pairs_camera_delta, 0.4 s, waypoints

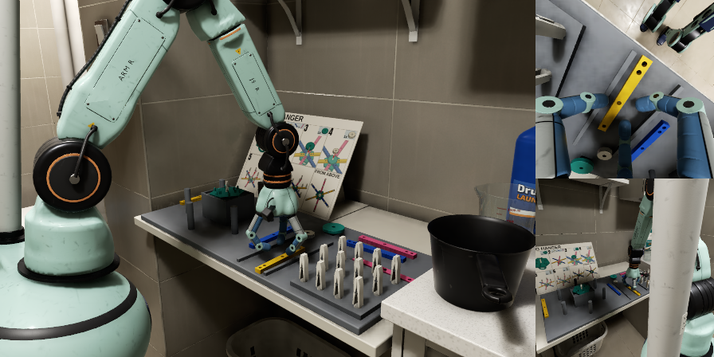R 23 157 1011, 2 96 28, -72 -18 67, 38, tips 0 -33 135, 21 12 133, -21 12 133. Base. Camera 479, -2 -96 -28

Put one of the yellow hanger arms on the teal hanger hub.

position x=+0 y=+3 z=+1 rotation rx=+0.1 ry=+0.1 rz=-0.2 grip=-9 thumb thumb_x=+0 thumb_y=+10 thumb_z=-3 index index_x=-1 index_y=-1 index_z=+0 middle middle_x=+1 middle_y=-1 middle_z=+0
